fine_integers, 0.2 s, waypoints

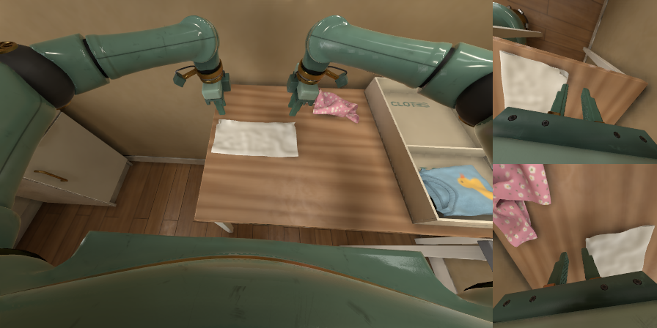R 583 -126 55, 6 8 -99, -100 -5 -7, 26. L 576 108 54, 8 -9 -99, 100 7 7, 26. Base. Head 3 64. Camera 168 3 460, 44 3 -90, 6 -100 0
58279,-12625,5531,-22076,20877,198,2571,57646,10826,5375,20713,22042,-144,2569,0,0,0,570,11093

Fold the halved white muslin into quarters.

58237,-12489,6538,-22275,20624,189,2571,57549,10972,6365,20498,22258,-306,2569,7,19,-1,570,11093
